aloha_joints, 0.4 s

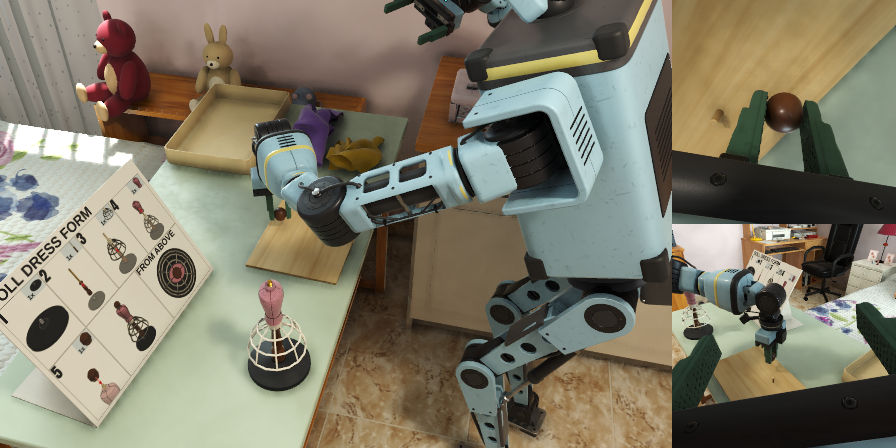R joints 40 67 -12 132 -62 29 -55, 440 -181 398, 43 90 -7, 88 -40 27, 110. L joints 83 23 -70 70 61 -87 -10, 578 172 55, 1 1 -100, 79 61 1, 27. Torso joints 432. Base. Camera -107 1126 1040, 37 -66 -66, -88 -48 -2
[1.453, 0.410, -1.219, 1.226, 1.067, -1.512, -0.168, 0.25, 0.693, 1.161, -0.209, 2.298, -1.086, 0.512, -0.955, 1.00, 0.432, 0.000, 0.000, 0.000]

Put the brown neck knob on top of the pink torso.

[1.450, 0.442, -1.205, 1.275, 1.071, -1.534, -0.116, 0.20, 0.693, 1.161, -0.210, 2.299, -1.087, 0.511, -0.953, 1.00, 0.432, 0.000, 0.000, 0.000]
